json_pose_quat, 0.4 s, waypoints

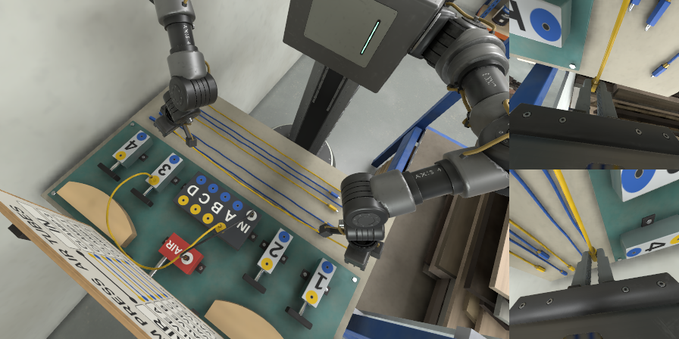R 571 -295 81, 1 -47 -89, 99 -9 6, 12. L 554 389 81, -3 43 -90, -100 -9 0, 12. Base. Camera 809 159 768, -37 -20 -91, -59 80 7
{"right": {"position": [0.571, -0.295, 0.081], "rotation": [0.181, 0.723, 0.648, -0.157], "gripper": 0.012}, "left": {"position": [0.554, 0.389, 0.081], "rotation": [0.152, -0.719, 0.658, 0.164], "gripper": 0.012}, "base": [0.000, 0.000, 0.000]}

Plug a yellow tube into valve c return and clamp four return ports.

{"right": {"position": [0.542, -0.301, 0.206], "rotation": [0.156, 0.842, 0.511, -0.075], "gripper": 0.000}, "left": {"position": [0.527, 0.306, 0.206], "rotation": [0.064, -0.807, 0.583, 0.076], "gripper": 0.000}}
